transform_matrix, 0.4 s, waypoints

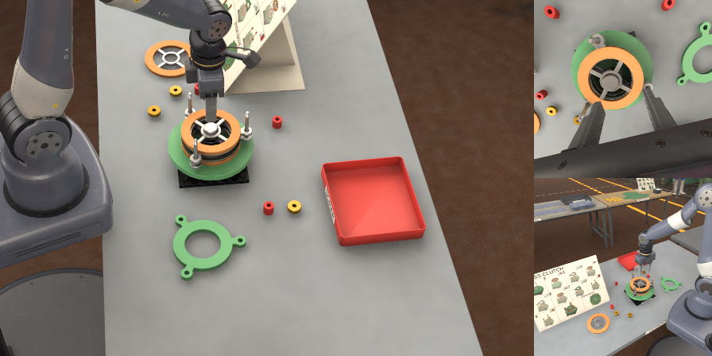R 408 12 991, 0 -2 -100, -30 -95 2, 52. Base. Camera -95 -1137 2277, 31 56 -77, 90 -44 5
matrix: 0.954 -0.301 0.001 0.408 -0.301 -0.953 -0.017 0.012 0.006 0.016 -1.000 0.991; gripper: 0.052
base: 0.000 0.000 0.000

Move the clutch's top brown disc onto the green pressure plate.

matrix: 0.953 -0.302 0.004 0.420 -0.302 -0.953 -0.008 0.030 0.006 0.007 -1.000 0.969
